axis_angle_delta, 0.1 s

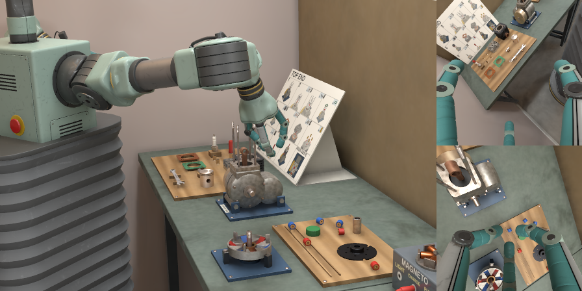R 344 -468 206, 37 -9 -92, -6 -100 7, 24, tips 0 -20 146, 17 10 147, -17 10 147. L 397 212 308, 30 -69 -66, -92 -40 0, 142, tips 0 82 147, 71 -41 147, -71 -41 147. Base. Camera -1007 -1310 669, 77 57 -28, 59 -81 -4

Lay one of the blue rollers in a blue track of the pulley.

right position: -0.7 -2.3 -4.0; rotation: -0.45 0.58 -0.68 4.4; gripper: 2.4; thumb: 0.0 0.0 0.0; index: 0.0 0.0 0.0; middle: 0.0 0.0 0.0
left position: 0.0 0.0 0.0
base: 0.0 0.0 0.0
